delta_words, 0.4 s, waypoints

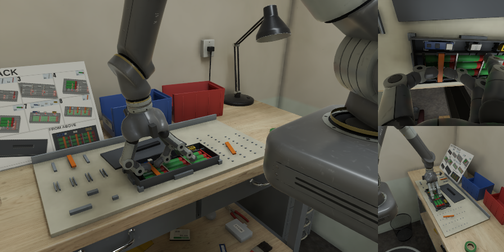R -94 396 648, 12 99 7, 83 -14 54, 10, tips 0 -18 157, 30 100 174, 0 15 160, -30 108 170. Base. Camera 436, 0 39 92, 100 -1 0

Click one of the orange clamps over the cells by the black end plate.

R left 10 up 12 away 3 open 6t500497500i500524484m500503500r500516487 B500500500
